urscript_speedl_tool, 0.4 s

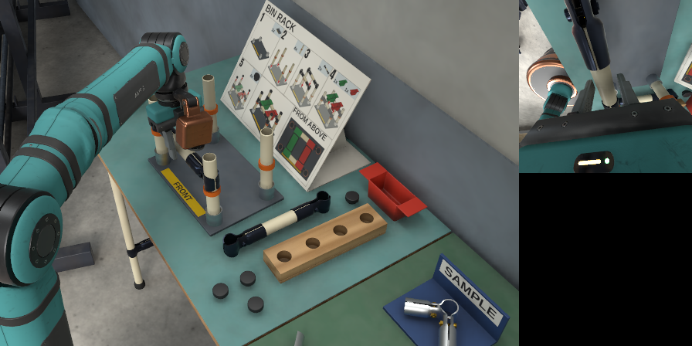R -170 863 982, 10 98 -16, 82 1 57, 41. Camera 1798, 0 69 72, 100 0 0

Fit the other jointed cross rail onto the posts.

speedl(in_tool([-0.027, 0.003, -0.097, 0.00, 0.00, -0.04]), a=5)
rq_move(159)
